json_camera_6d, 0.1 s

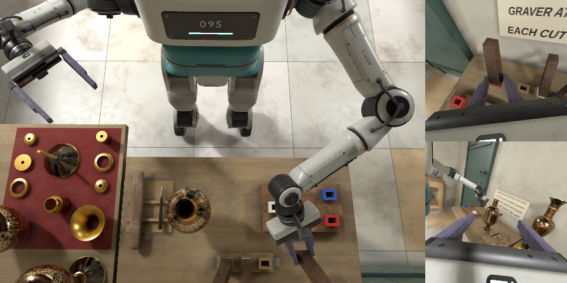R -362 -105 744, 73 68 -8, -66 67 -33, 128. L 252 319 818, 32 79 52, -90 43 -10, 41. Base. Camera 1007, 0 -25 -97
{"right": {"position": [-0.362, -0.105, 0.744], "rotation": [0.173, -0.291, -0.941, -0.665, 0.670, -0.329], "gripper": 0.128}, "left": {"position": [0.252, 0.319, 0.818], "rotation": [0.303, 0.434, -0.848, -0.896, 0.432, -0.099], "gripper": 0.041}, "base": [0.000, 0.000, 0.000]}

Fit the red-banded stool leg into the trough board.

{"right": {"position": [-0.363, -0.105, 0.744], "rotation": [0.174, -0.290, -0.941, -0.665, 0.670, -0.329], "gripper": 0.128}, "left": {"position": [0.303, 0.290, 0.818], "rotation": [0.298, 0.434, -0.850, -0.896, 0.434, -0.093], "gripper": 0.031}, "base": [0.000, 0.000, 0.000]}
